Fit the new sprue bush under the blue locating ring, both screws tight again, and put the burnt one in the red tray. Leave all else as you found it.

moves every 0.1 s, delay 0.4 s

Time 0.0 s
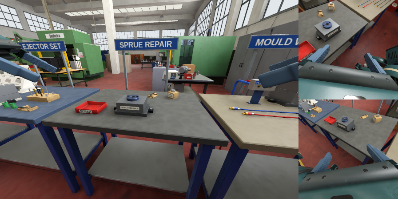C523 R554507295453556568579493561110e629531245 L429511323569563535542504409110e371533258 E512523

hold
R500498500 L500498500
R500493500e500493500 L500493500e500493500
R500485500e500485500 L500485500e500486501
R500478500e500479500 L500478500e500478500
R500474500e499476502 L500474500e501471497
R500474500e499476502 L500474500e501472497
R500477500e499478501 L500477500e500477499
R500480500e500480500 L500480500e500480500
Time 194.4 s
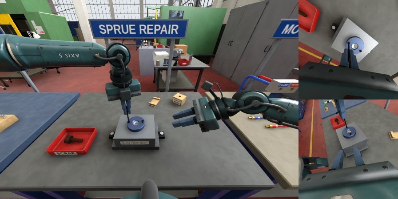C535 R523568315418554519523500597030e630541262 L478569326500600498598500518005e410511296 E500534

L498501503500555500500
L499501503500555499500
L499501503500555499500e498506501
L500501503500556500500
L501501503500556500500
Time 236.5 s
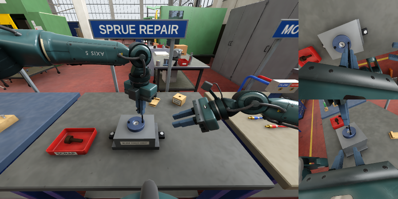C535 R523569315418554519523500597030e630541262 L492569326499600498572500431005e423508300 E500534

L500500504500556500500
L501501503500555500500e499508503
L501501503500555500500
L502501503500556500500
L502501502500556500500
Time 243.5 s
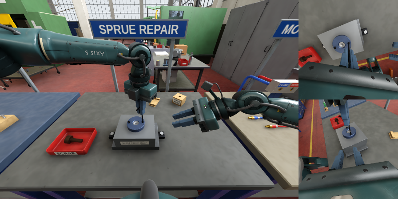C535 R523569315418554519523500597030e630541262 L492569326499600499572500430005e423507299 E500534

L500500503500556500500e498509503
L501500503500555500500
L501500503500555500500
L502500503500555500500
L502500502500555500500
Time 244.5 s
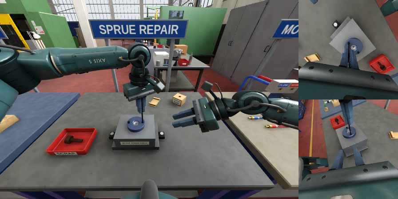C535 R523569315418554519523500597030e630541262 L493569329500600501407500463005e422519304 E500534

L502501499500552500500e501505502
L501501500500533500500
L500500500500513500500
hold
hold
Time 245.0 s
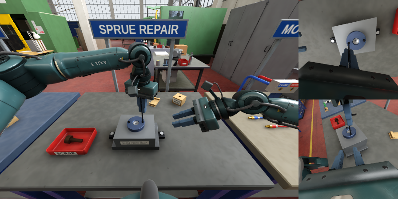C535 R523568315418554519523500597030e630541262 L494569329501600501417501556005e422523305 E500534

L500496500500497501500
L499493500500490501500
L498493501500472500500
L498496501500454500500
L497497501500445500500
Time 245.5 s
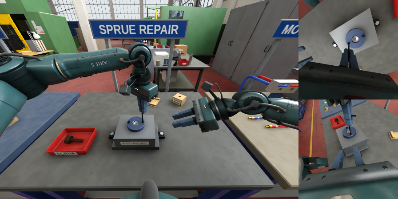C535 R523569315418554519523500597030e630541262 L494569329501600500423501564005e423523305 E500534

L497498500500443500500e497488495
L496498500500443500500
L497498499500443500500
L498498498500442500500
L498498498500443500500
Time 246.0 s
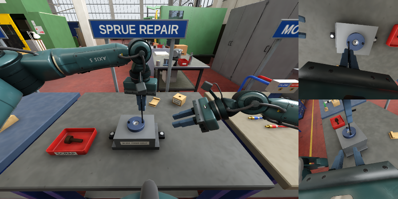C535 R523569315418554519523500597030e630541262 L493567329500600501400500493005e422518304 E500534

L498498497500443500500e499487494
L499499497500442500500
L500499497501442500500
L500499497500443500500
L500499496500443500500e502486494
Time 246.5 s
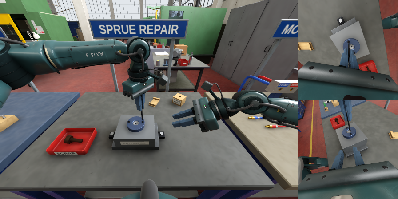C535 R523569315418554519523500597030e630541262 L492566328499600500455500411005e422513302 E500534

L501500497500442500500e503484493
L502500497500442500500
L503500498500442500500
L503500499500443500500
L503500499500443500500e507485492
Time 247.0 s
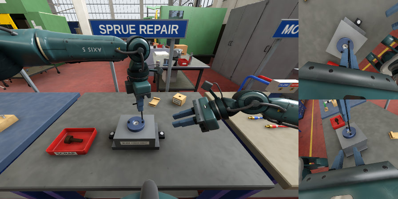C535 R523569315418554519523500597030e630541262 L492565327499600499545500410005e422508299 E500534

L504500499500443500500
L504499500500442500500
L503499501500443500500
L503500502500443500500
L503500502500443500500e512483490
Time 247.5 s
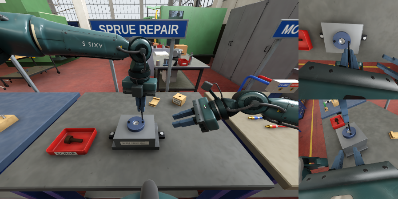C535 R523569315418554519523500597030e630541262 L493565326500600498600500503005e426499295 E500534

L502500502500443500500
L501500503500443500500
L501500503500446500500
L500500502500464500500
L500500501500484500500
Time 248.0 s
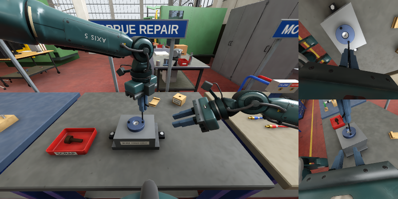C535 R523569315418554519523500597030e630541262 L495565327501600499557500582005e430493292 E500534

hold
hold
hold
L500505499500503500500
L501509499500505500500
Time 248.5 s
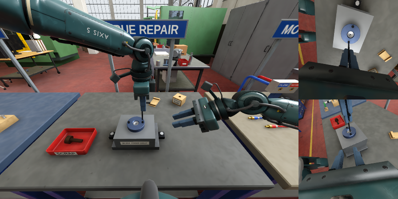C535 R523569315418554519523500597030e630541262 L495565328502600500496500600005e435488288 E500534

L501510499
L500508500500503501500
L499505499500514501500
L499504499500527500500
L498504498500541500500
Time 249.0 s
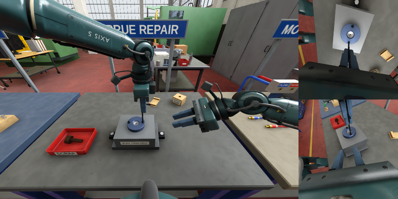C535 R523569315418554519523500597030e630541262 L495568327502600500501500600005e435489289 E500534

L499502497500552500500
L498501498500557500500
L498500498499557500500
L497500499499556500500
L497500499500557500500e491513507
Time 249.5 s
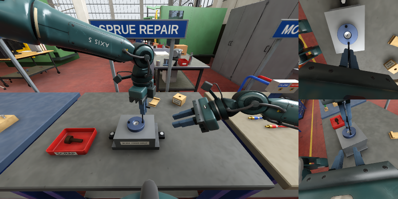C535 R523569315418554519523500597030e630541262 L495569327501600500553500585005e431493292 E500534

L497500500500557500500
L497500501500557500500
L497500502500557500500
L497500502500557499500e494512505
L498500503500557499500
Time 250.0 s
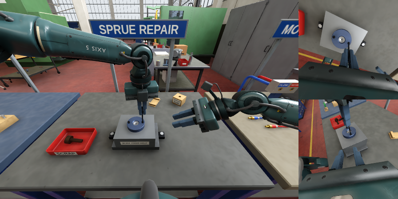C535 R523569315418554519523500597030e630541262 L493570326499600499600501498005e426501297 E500534

L498500503500557500500
L499500503500557500500
L499500503500557500500
L500500503500557500500e498510504
L501500503500557500500
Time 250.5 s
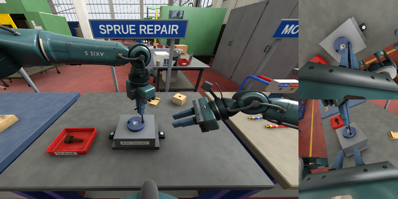C535 R523569315418554519523500597030e630541262 L492569327499600499550500413005e423508300 E500534

L501500503500557500500
L502501503500557499500
L502501502500557499500e499509503
L503501502500557500500
L503500501500557501500
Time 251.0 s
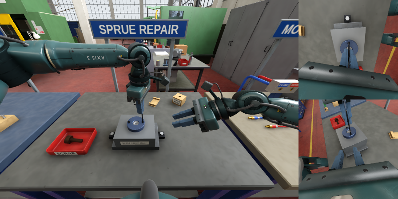C535 R523569315418554519523500597030e630541262 L492569328498600501452500412005e422514302 E500534

L503500501500553500500
L502500500500534500500
L501500500500514500500
hold
hold
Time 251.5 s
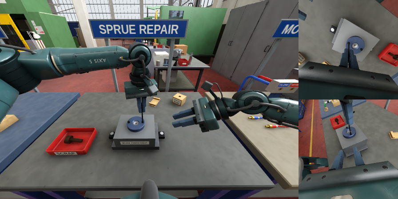C535 R523568315418554519523500597030e630541262 L493569329500600501401500485005e422518304 E500534

L500496500500497500500
L499493500500490500500
L499493499500473500500
L497496499500456500500e499488496
L497498499500448500500e499487495
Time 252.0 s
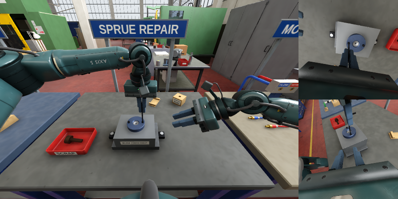C535 R523568315418554519523500597030e630541262 L494569329500600501400500505005e422520304 E500534

L497498499500446499500
L498498498500445499500
L498497497500445500500
L499498497500446500500e501487495
L500498497500446500500
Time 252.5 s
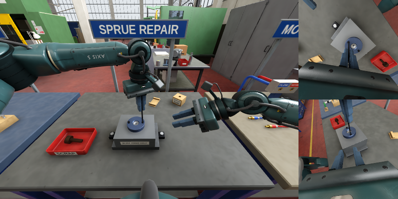C535 R523569315418554519523500597030e630541262 L492567329499600501417500444005e422515303 E500534

L500498497500445500500
L500499497500445500500
L501499497500445500500e503485493
L502500497500446500500
L502499498500446500500
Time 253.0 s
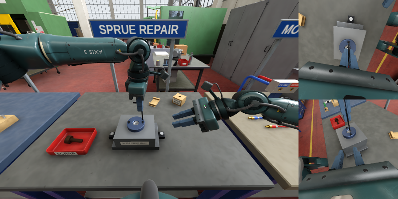C535 R523569315418554519523500597030e630541262 L492566327499600500510500401005e422509300 E500534

L502500498500445500500
L503500499500445500500
L503500499500446500500e508484492
L503499501500445500500
L503500501500445500500
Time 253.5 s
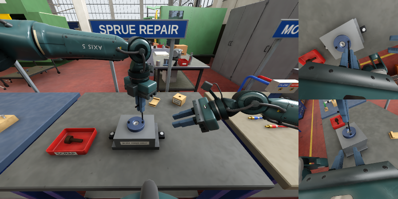C535 R523569315418554519523500597030e630541262 L492566326500600499589500454005e424502297 E500534

L503500501500445500500
L503500501500446500500
L503500502500446500500
L502500502500449500500e513485489
L500500502500466501500
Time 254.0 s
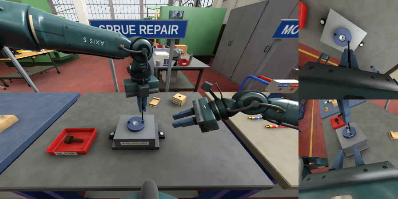C535 R523569315418554519523500597030e630541262 L494566326501600498588500548005e428495293 E500534

L500499501500485501500
L500500500500496500500
hold
hold
hold
